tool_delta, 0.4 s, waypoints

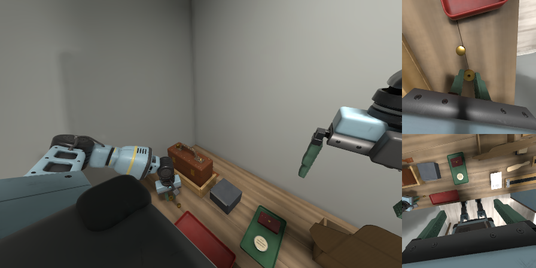R 243 189 145, 0 100 0, 78 0 -62, 110. L -154 629 423, 0 100 -1, -92 0 -40, 23. Base. Camera 657, 0 51 86, 100 0 0

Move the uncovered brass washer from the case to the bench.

R500500500 L500501516500499500477 B500500500
